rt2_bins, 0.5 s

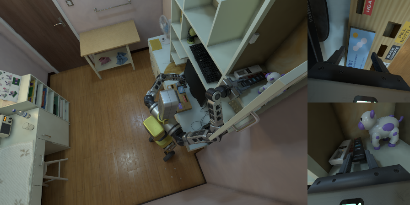R 421 -255 929, 95 -27 -14, -28 -96 0, 40. L 552 292 91, 0 0 -100, -92 39 0, 80. Base. Camera -207 -332 1632, 22 39 -89, 79 -61 -8

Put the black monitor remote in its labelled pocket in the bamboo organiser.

0 46 134 132 119 105 150 185 94 100 209 126 164 166 71 128 128 128
